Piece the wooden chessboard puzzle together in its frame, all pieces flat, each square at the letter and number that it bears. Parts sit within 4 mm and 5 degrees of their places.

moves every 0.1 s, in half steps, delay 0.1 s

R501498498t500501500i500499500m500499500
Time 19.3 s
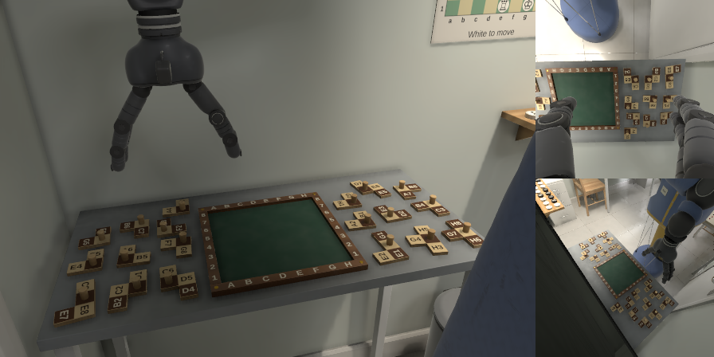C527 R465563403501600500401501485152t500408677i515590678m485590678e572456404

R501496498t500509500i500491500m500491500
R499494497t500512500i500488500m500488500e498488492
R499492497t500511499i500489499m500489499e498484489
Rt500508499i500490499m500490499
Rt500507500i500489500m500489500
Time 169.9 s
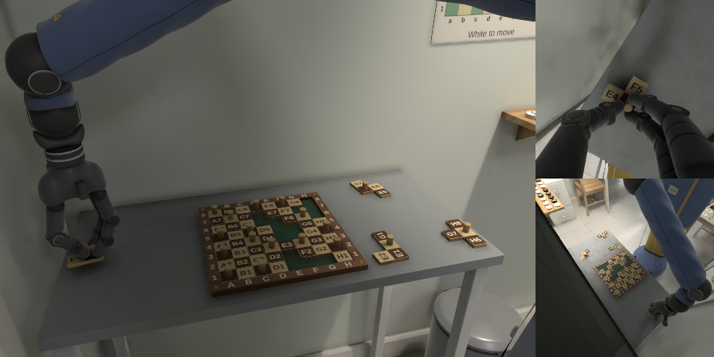C527 R415612412500600500570500571002t500488677i515514678m485510678e518480412

R577468512500502500500
R610482520
R632492523
R641498524
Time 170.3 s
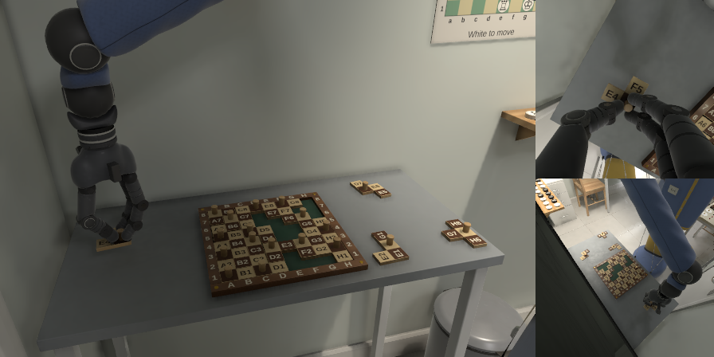C527 R436608416499600501571500570002t500488677i515514678m485510678e535472425

R643498525499502497500
R641498524e610478556
R642498523e611480550
R641498524e616482546
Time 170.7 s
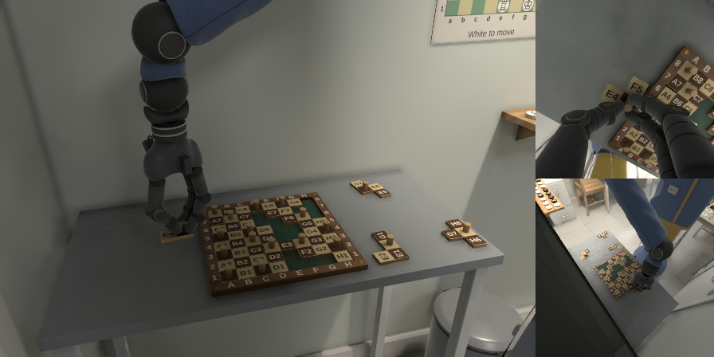C527 R465608421499600501572500570002t500488677i515514678m485510678e560467438

R641500524498502499500e620486541
R641498524
R639498523499502497500
R633500521
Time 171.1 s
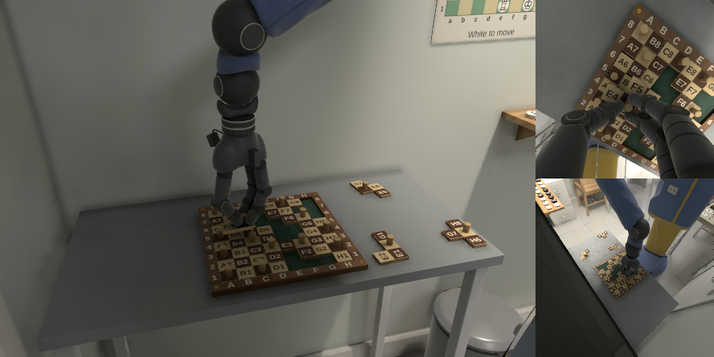C527 R495608427499600500572501569002t500488677i515514678m485510678e586464446

R621504522
R589514515e583526521
R553526507e555550523
R522530503e524548519
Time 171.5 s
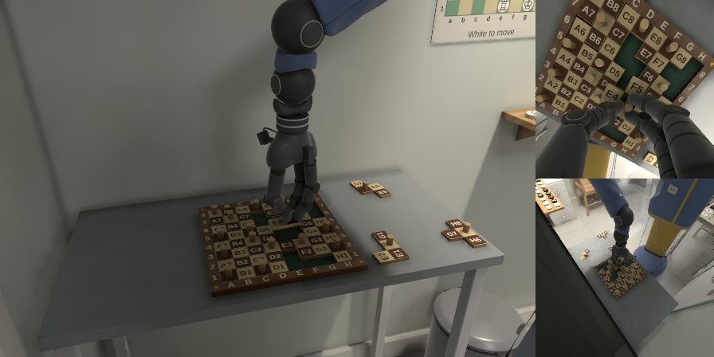C527 R514611430499600500572500569002t500488677i515514678m485510678e605468451

R507524500
R499510497
hold
hold
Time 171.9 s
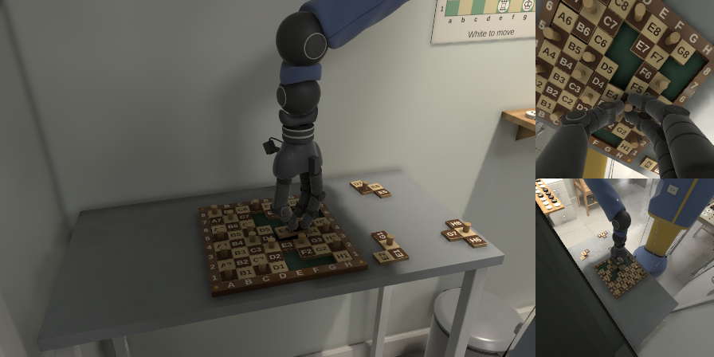C527 R516615431500600500572500569002t500488677i515514678m485510678e605471452

hold
R498498499500502500500
hold
hold
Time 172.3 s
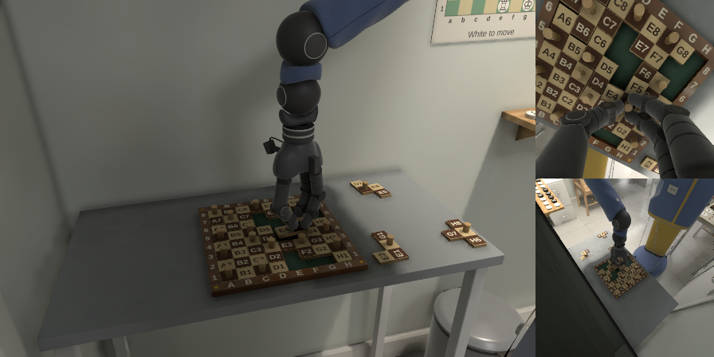C527 R515615431500600500573500568002t500488677i515514678m485510678e605472452

hold
hold
R499496497
hold
R498496496
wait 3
